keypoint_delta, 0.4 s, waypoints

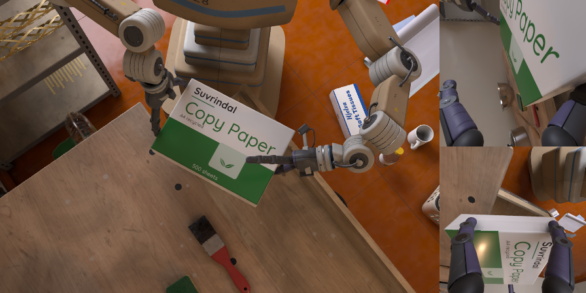R -124 1073 360, 14 99 -8, 48 0 88, 126, tips 0 -74 146, 0 74 147. L 85 1035 198, -94 32 -7, 32 95 3, 126, tips 0 102 126, 0 -102 129. Camera 1323, 0 97 23, 100 0 0

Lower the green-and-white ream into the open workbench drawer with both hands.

R500500501500500500499499500t500496498i500501499 L500499501500500501500500500t500494504i500500500
